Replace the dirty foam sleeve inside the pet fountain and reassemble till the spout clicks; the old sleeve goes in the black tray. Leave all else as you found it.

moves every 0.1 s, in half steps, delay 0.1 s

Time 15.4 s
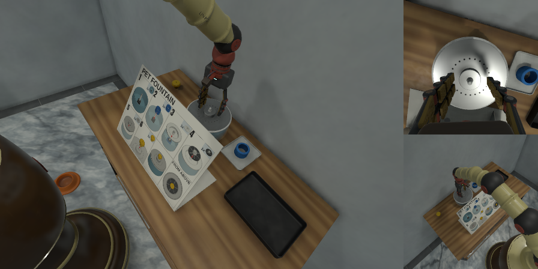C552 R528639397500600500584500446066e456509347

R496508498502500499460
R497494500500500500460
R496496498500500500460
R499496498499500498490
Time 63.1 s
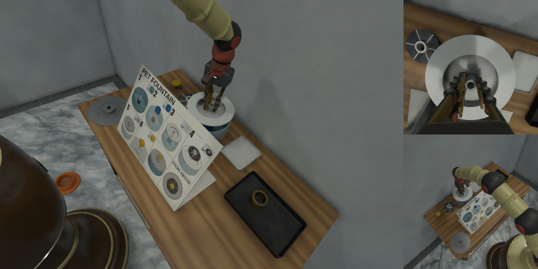C552 R528636397501600500584499445022e456507346

R497526500
R496526498
R496522498
R496516498
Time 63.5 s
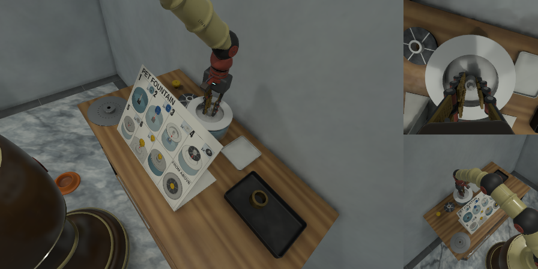C552 R528642397501600500584499445022e457511347

R497510500
hold
hold
R496500498500500500522
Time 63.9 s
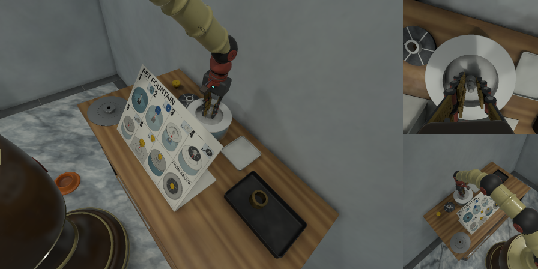C552 R528643397500600500584500445022e457513347

hold
R496498498
hold
R496496498
R497492500
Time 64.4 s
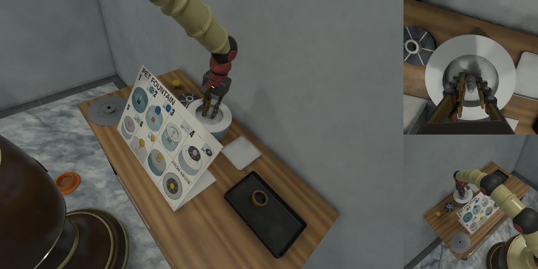C552 R528644397500600500584500445030e457513347

hold
R497490500
R497478500
R497460500
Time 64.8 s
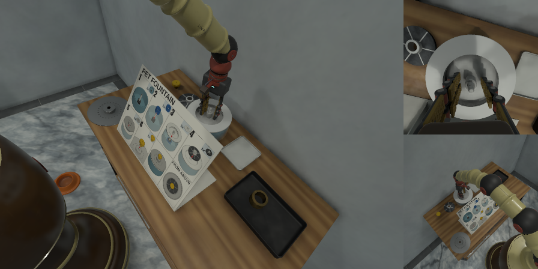C552 R528642397500600500584500445044e457511347

R497436500
R494420502500500500512
R485410520
R471416540
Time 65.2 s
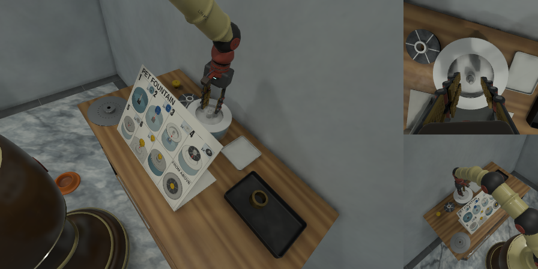C552 R528630397501600500584500445044e453502346

R456436566
R444464580
R440490587
R440510587
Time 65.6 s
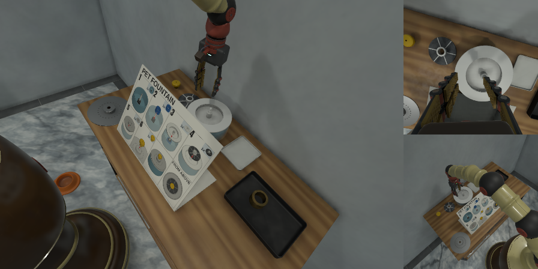C552 R517619414501600500584499445056e447499353

R442534580
R447552573
R459570560
R470582548
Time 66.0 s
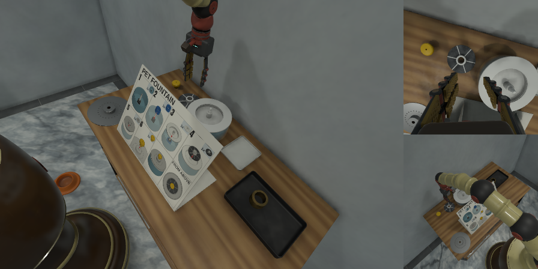C552 R508627428500600499584499445056e443509363

R486592533
R500592521
R506576508
R507554499
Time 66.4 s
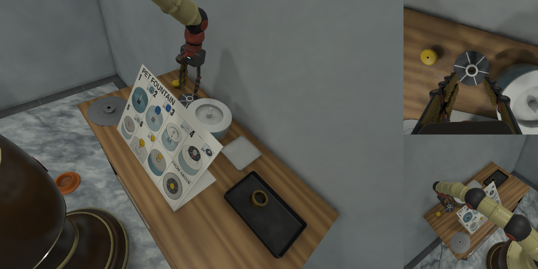C552 R506648435500600499584500445056e445524368

R505524496
hold
R499496498
hold
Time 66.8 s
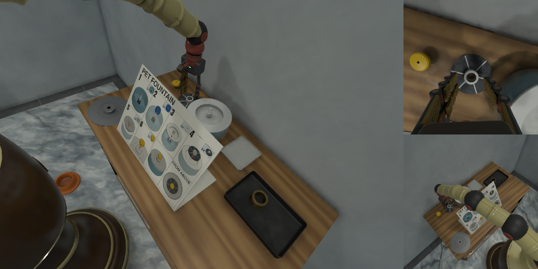C552 R506652435500600500584500445056e445527368

hold
hold
R500496497
hold
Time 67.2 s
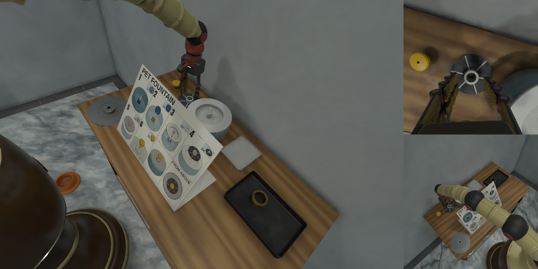C552 R506652435500600500584500445056e446527368

R500496497
hold
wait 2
R497510497
R499526496500500500460
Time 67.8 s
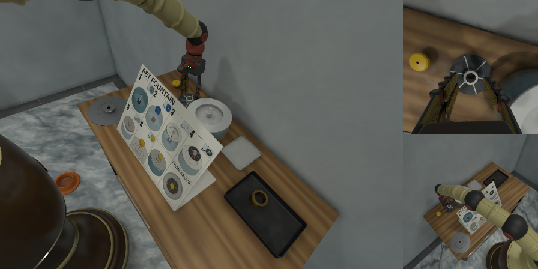C552 R507653435500600500584500445056e446528368

R499536496500500500460
R499528498500500500460
R499514498
R499502498502500499460
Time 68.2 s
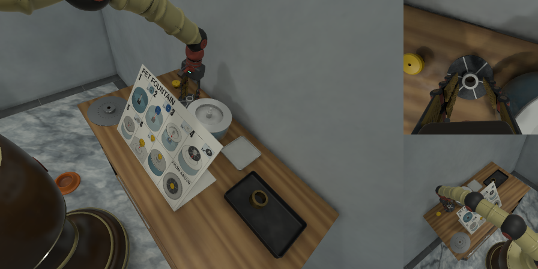C552 R507659435500600499584500445045e446533369

R497496497502500499460
R496496495500500500463
hold
hold
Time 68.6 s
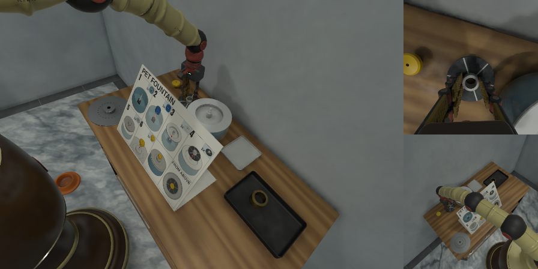C552 R507659435500600500584500445035e446533369

hold
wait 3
R496496498
hold
hold
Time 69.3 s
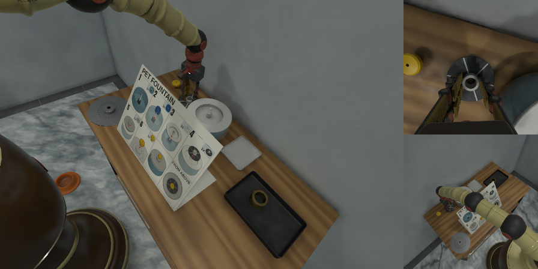C552 R507659435500600500584500445035e446533369

hold
R496474498
R493448501
R484416506
R474402506
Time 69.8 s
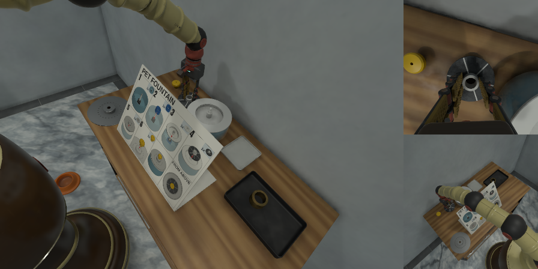C552 R506653435500600500584500445035e445525368

R477392501
R487392487
R504396471
R520402455
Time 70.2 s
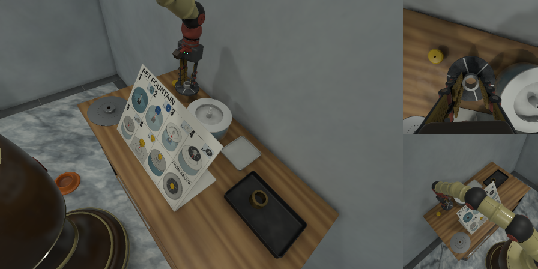C552 R503630434501600500584499445035e441508364

R534414441
R545428429
R554446421
R559462417
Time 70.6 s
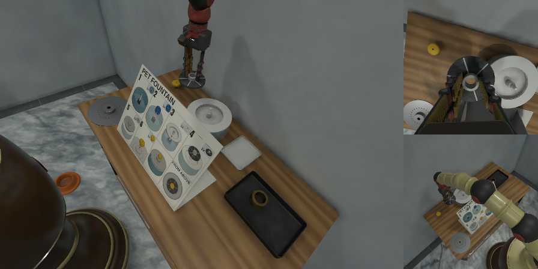C552 R510616422500600500584500445035e443497355

R560484413
R558506413
R551530421
R543546433
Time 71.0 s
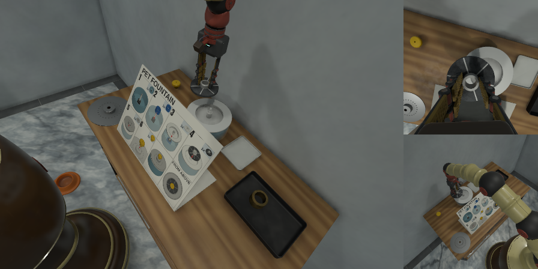C552 R522615405500600500584500445035e450497347

R528550456
R512542477
R499522493
R495506497
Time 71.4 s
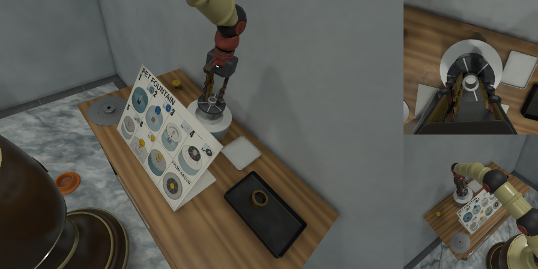C552 R528625397500600500584500445035e453502345

hold
hold
R500508500
R501518502
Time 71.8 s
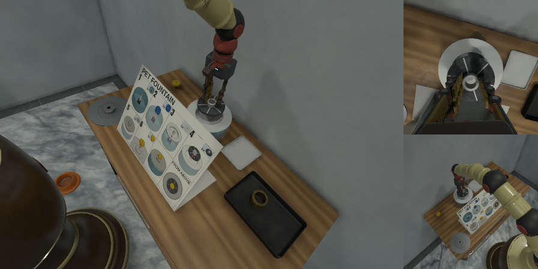C552 R528625397500600500584500445035e454502345

R498526501
R497524500
R496524498
R496522498
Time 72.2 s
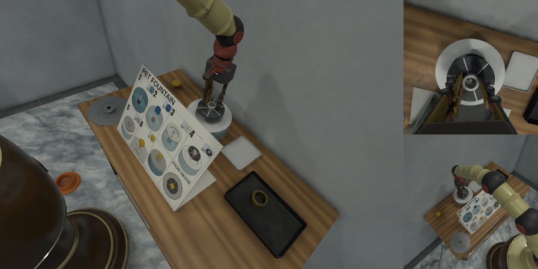C552 R528631397500600500584500445035e455506346

R497522500
R497524500
R497524500
R496524498
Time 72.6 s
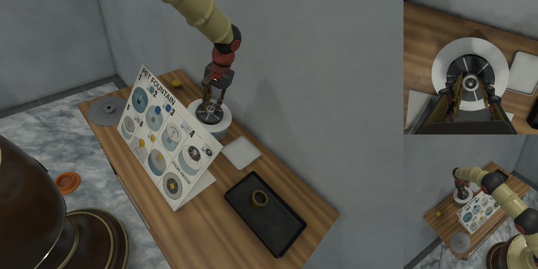C552 R528638397500600500584500445035e456510347

R496518498
R496514498
hold
hold
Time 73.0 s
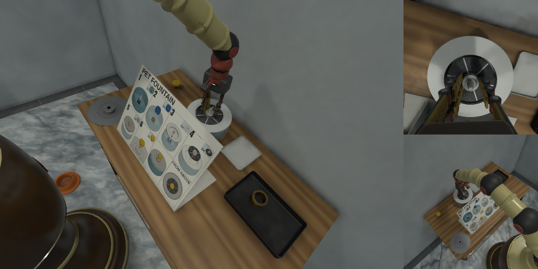C552 R528641397500600500584500445035e457512347

R497500500500500500521
R497498500
hold
R496496498
hold
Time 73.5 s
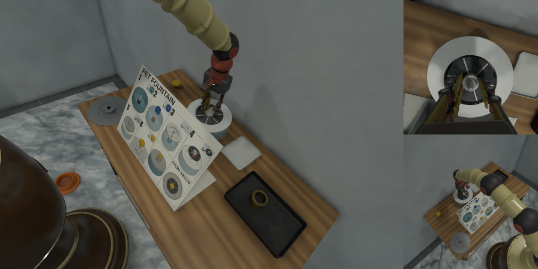C552 R528641397500600500584500445035e457512347

R496494498
hold
R497490500
R497476500
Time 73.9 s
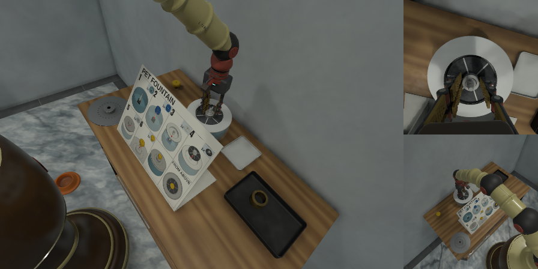C552 R528641397500600500584500445047e457511347

R497454500500500500523
R493426501
R484408506
R460406521
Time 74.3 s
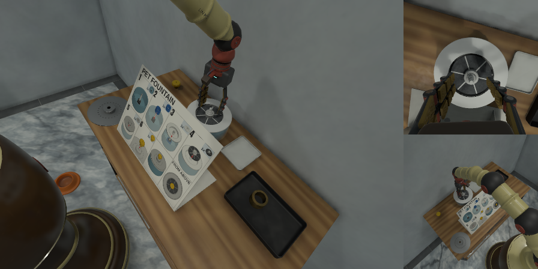C552 R527628398500600500584500445070e453503346

R432420534
R409440547
R399458551
R395474552
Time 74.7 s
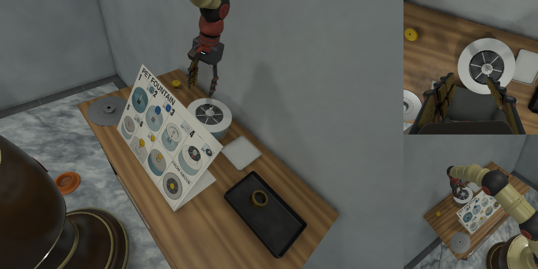C552 R511615406501600500584499445070e442490348

R395482552
R395488552
R392494551
R392500549
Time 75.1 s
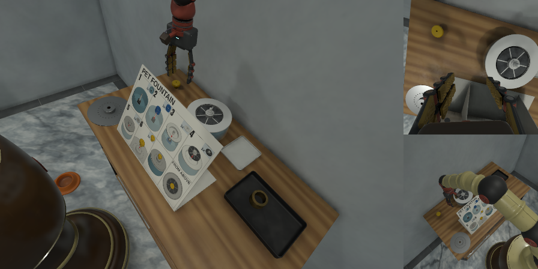C552 R489613417501600500584499445070e431484353

R389504545
R390508540
R388514531
R389520520
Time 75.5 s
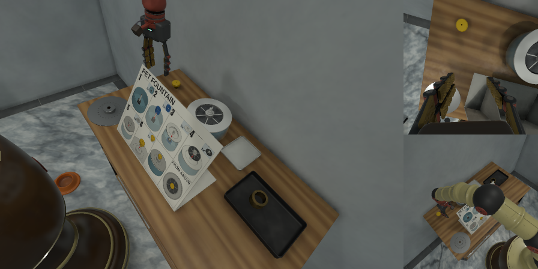C552 R467616426501600499584499445070e420481358

R389530507
R392538489
R397542474
R403548459
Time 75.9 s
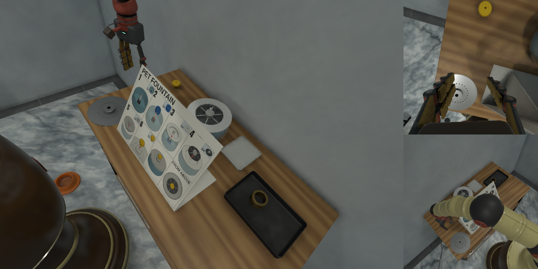C552 R444624426501600499584499445070e410480360

R409554451
R417562444
R424566446
R434576449
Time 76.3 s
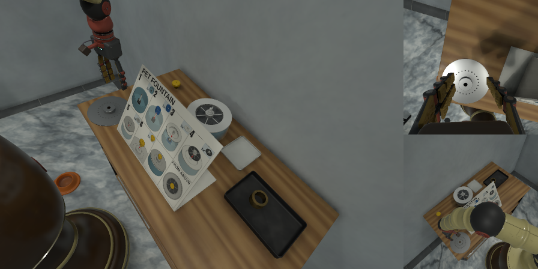C552 R426637416500600500584500445070e403481361

R446580457
R464574470
R483556483
R495530494
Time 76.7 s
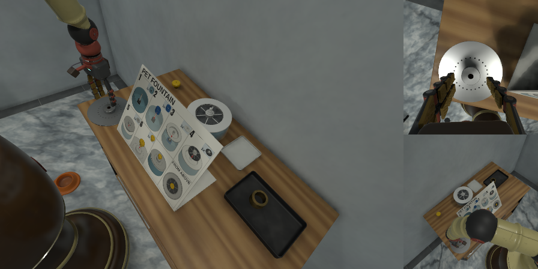C552 R418653410500600499584500445070e402489366

hold
hold
hold
hold
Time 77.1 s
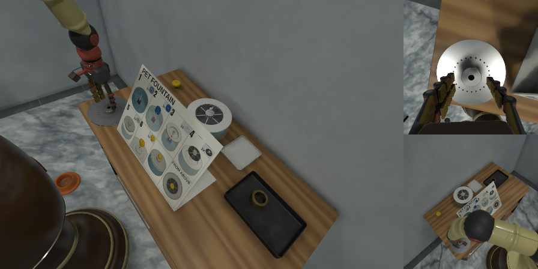C552 R418654410500600500584500445070e402490367

hold
R503498497
R504498499
hold
hold
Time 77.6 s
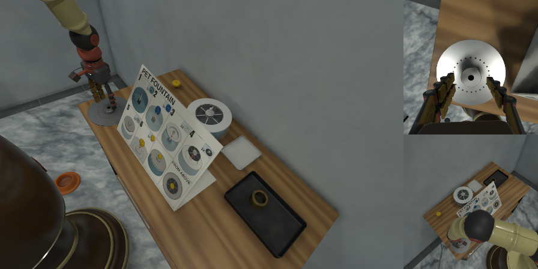C552 R418654410500600500584500445070e402490367

hold
R500512497
R502528496502500499460
R502536496500500500460
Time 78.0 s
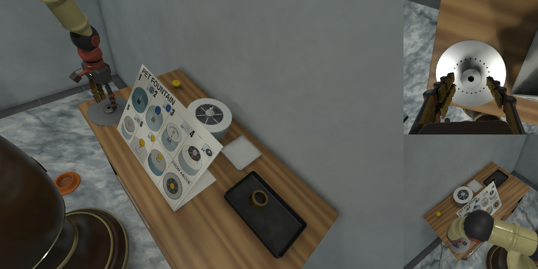C552 R418658409500600500584500445070e403493368

R502530499500500500460
R502516499
R499504496502500499460
R500496497502500499460
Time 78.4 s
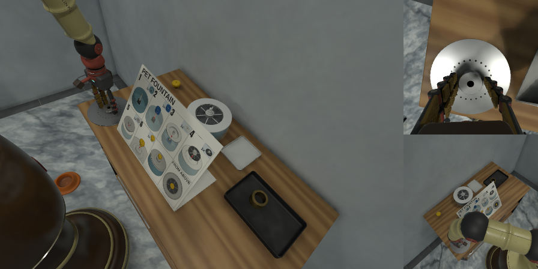C552 R419662410500600500584500445051e404496370

R500496497500500500460
R500496497500498500490
R500496497500498500490
R500496497500500500490
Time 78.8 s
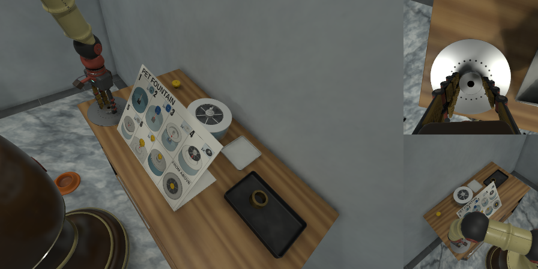C552 R418662410500600500584500446050e403496370

hold
hold
R503472503
R506444513
R518422537
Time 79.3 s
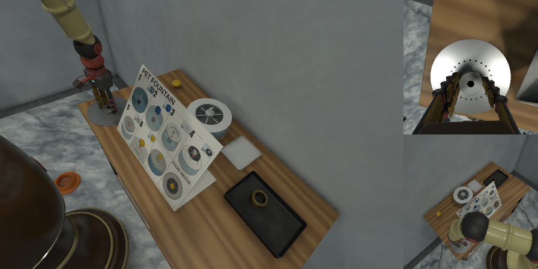C552 R419659410500600500584500446050e403493368

R529416554
R541414568
R549418571
R556422568
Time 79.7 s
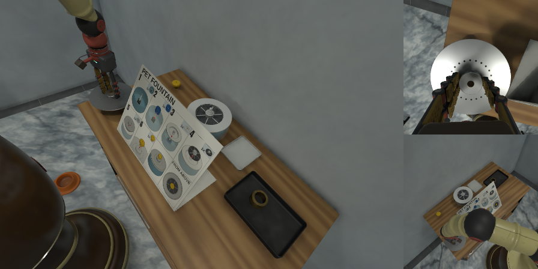C552 R426640424500600499584499446050e404486366

R565422563
R573424556503500500500
R578428550
R586434540
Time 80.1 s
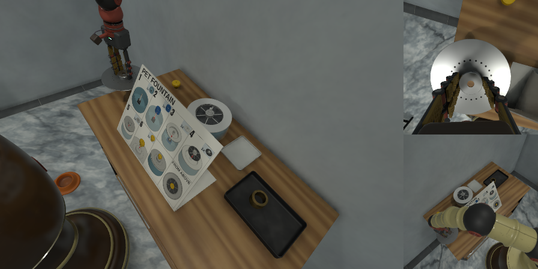C552 R441626436499600500584500446050e409485366

R593436534
R600444523
R606450511
R610456497
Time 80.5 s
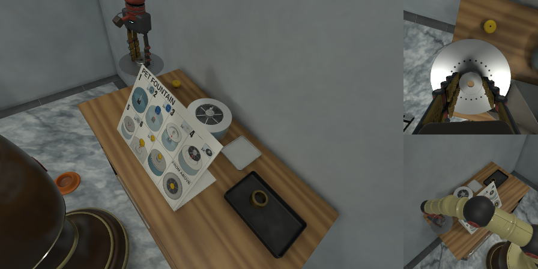C552 R461614442499600500584500446050e417487365

R611462486
R609470471
R607478463
R605484451
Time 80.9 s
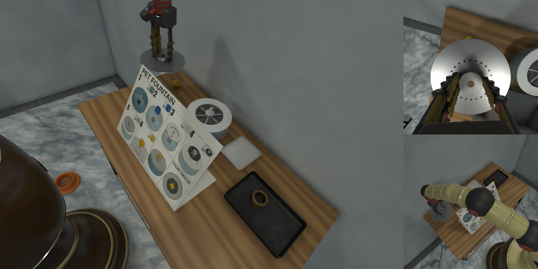C552 R484609437499600500584501446050e428490362

R603488445
R597496435
R593502430
R586510423
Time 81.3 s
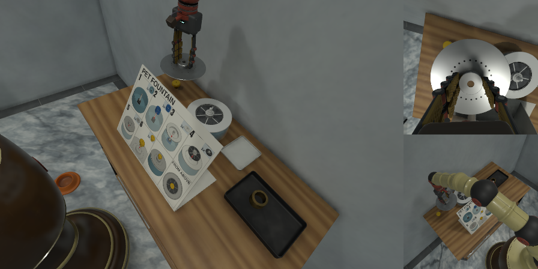C552 R504609425499600500584501446050e438493356

R582514421
R576522416
R567532415
R557546419
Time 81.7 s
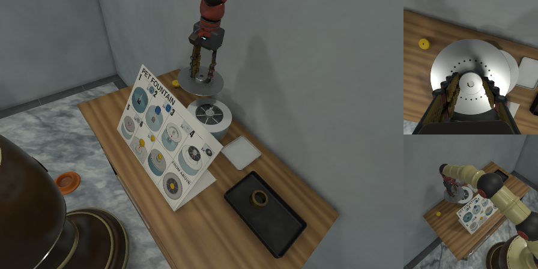C552 R519613410499600500584501446050e448496348

R546554427
R529556450
R511548473
R499526493
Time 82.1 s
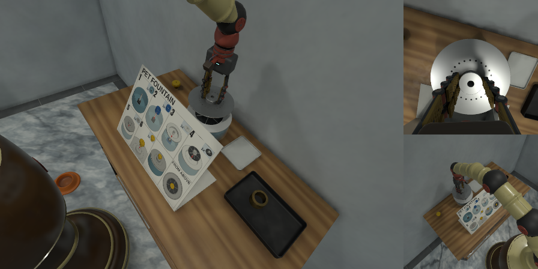C552 R528626397499600500584501446050e454502345

R496506498
hold
hold
hold
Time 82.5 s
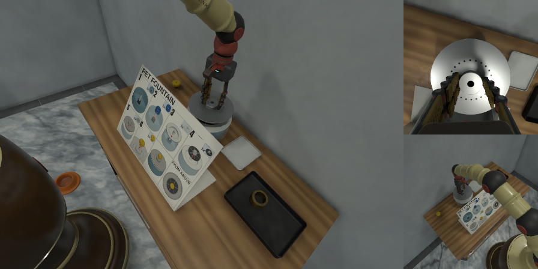C552 R528627397500600500584500446050e454503345

hold
R496496501
Re506502510
R494494499
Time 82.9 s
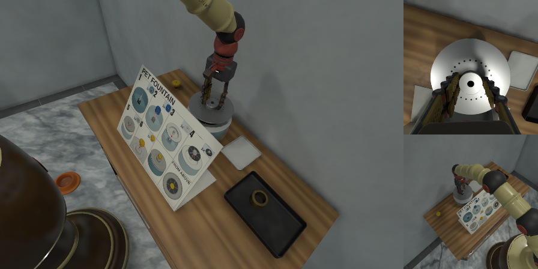C552 R528627397500600500584500446050e454503345

hold
hold
hold
R497508500
R498522501
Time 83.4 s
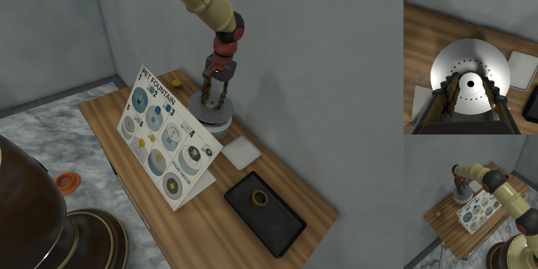C552 R528628397500600500584500446050e454503345

R497532500
R497530500
R497528500
R496526498
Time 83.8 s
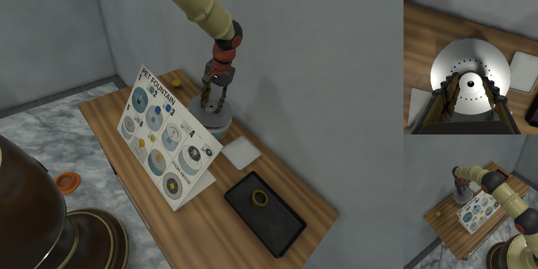C552 R528635397500600500584500446050e456507346

R496524498
R496518498
R496508498
hold
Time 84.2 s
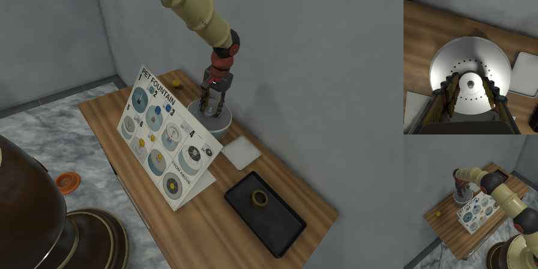C552 R528639397500600500584500446050e457510347

hold
R497498500500500500520
hold
R497496500
